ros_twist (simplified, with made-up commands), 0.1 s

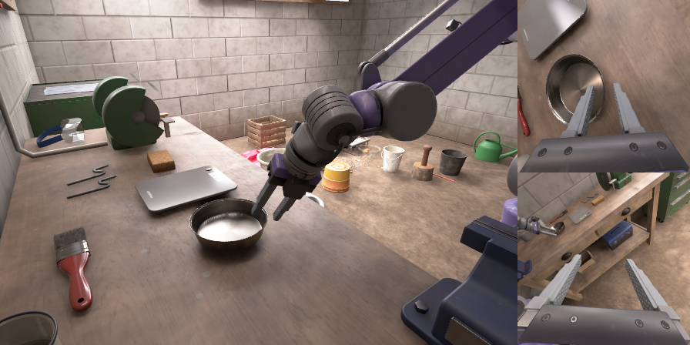R 370 -24 238, 30 81 -50, 74 -53 -42, 80. L 228 641 47, 49 14 -86, -33 -88 -33, 34. Camera -195 920 363, 77 -48 -42, -53 -85 -1

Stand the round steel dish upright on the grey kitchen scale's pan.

right_twist: {linear: {x: 0.000, y: 0.000, z: 0.000}, angular: {x: 0.00, y: 0.00, z: 0.00}}
right_gripper: {position: 0.080}
left_twist: {linear: {x: 0.029, y: 0.011, z: -0.057}, angular: {x: 0.00, y: 0.00, z: 0.00}}
left_gripper: {position: 0.034}
